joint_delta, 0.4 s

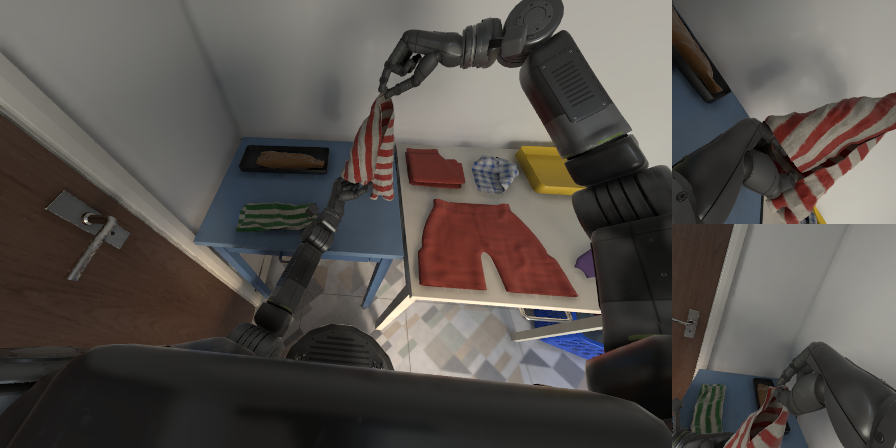R joints 79 32 -53 73 120 -62 -31, 561 -53 1142, -7 60 -80, 39 75 53, 0, tips 14 38 123, 17 52 124, 7 45 62, -11 43 55, -22 42 51. L joints 11 -7 -16 78 135 -16 -40, 553 -39 892, 40 -88 24, -91 -42 0, 14, tips 15 -26 124, 15 -67 125, 6 -44 75, -10 -40 66, -22 -39 59. Torso joints 295. Base. Head 5 55. Camera 83 5 1372, 54 5 -84, 9 -100 0

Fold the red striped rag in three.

R501500500499500500500500t503515494i502488495m499500500r500500500l500500500 L494519475525541524479500t500500500i500500500m500500500r500500500l500500500
